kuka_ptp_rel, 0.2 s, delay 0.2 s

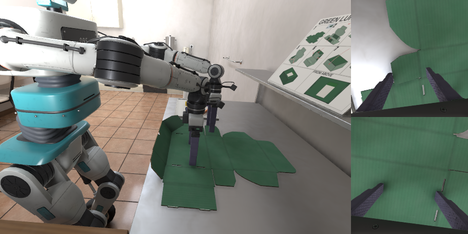R joints 87 8 -106 65 95 -74 57, 535 -38 15, 0 0 -100, -1 -100 0, 127. L joints 86 12 -103 38 106 -75 23, 629 151 35, 0 -12 -99, -1 -99 12, 82. Torso joints 330. Camera 479 -612 398, -2 92 -39, 100 5 5

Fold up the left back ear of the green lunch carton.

R: PTP_REL {A1 -0.01, A2 0.02, A3 0.01, A4 -0.03, A5 0.02, A6 0.00, A7 -0.05}
R: GRIP(127.8)
L: PTP_REL {A1 -0.53, A2 2.38, A3 3.65, A4 0.74, A5 3.06, A6 -0.34, A7 -2.75}
L: GRIP(80.1)
